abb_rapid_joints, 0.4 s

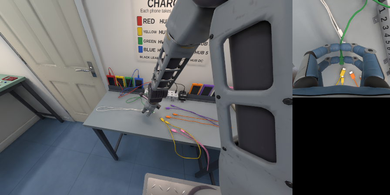R joints -29 29 129 11 2 43, 715 249 903, 31 18 -93, 88 -43 21, 0, tips 18 -9 130, 18 5 130, -18 12 129, -18 -12 129. Torso joints 438. Base. Head 9 42. Camera 281 202 1415, 73 11 -67, 15 -99 0
MoveAbsJ [-29.1,28.9,128.6,10.6,1.5,42.7], vmax, fine, tool0;
g_MoveTo 0.0;
Set_thumb [18.3,-8.6,129.9];
Set_index [18.4,5.3,130.0];
Set_middle [-18.4,12.2,129.3];
Set_ring [-18.4,-11.5,129.3];
Set_torso [437.7];
Set_base [0.0,0.0,0.0];
Set_head [8.7,42.4];

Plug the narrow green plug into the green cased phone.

MoveAbsJ [-33.6,30.1,125.3,24.7,-21.4,48.9], vmax, fine, tool0;
Set_thumb [18.4,4.8,120.2];
Set_index [18.4,-15.1,114.3];
Set_middle [-18.4,-7.8,116.4];
Set_ring [-18.4,8.4,116.3];
Set_base [0.0,-0.1,0.0];
Set_head [8.6,42.4];
